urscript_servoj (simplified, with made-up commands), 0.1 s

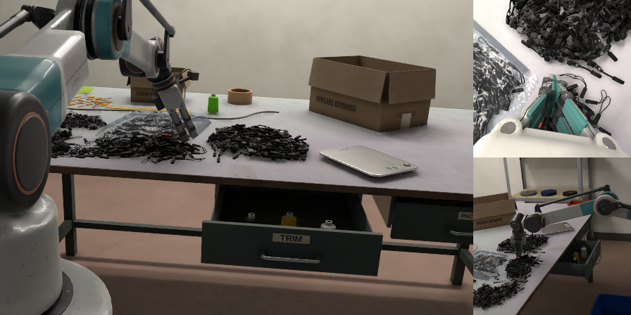R joints 0 77 105 -22 73 -106, 983 -84 181, 28 -36 -89, -92 -37 -15, 0. Torso joints 22. Camera -476 -296 584, 95 5 -30, 6 -100 5
servoj([-0.0066, 1.3372, 1.8293, -0.3857, 1.2799, -1.8525])
rq_move(255)
set_torso([0.022])

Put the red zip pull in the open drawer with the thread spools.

servoj([-0.0064, 1.3350, 1.8323, -0.3851, 1.2793, -1.8524])
